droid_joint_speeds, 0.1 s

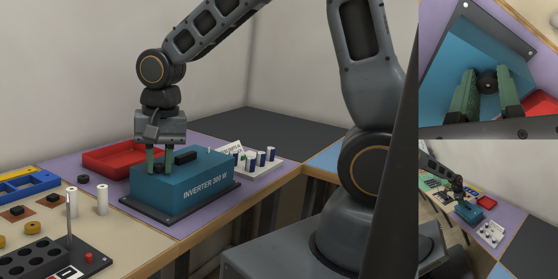R joints -31 13 119 0 48 -122, 388 194 93, 0 0 -100, 46 89 0, 23. Torso joints 421. Base. Camera -208 537 378, 75 -58 -32, -59 -80 7

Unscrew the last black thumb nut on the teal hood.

[0.00, 0.01, -0.01, 0.00, 0.00, -2.07, 0.65, 0.000, 0.000, 0.000, 0.00]
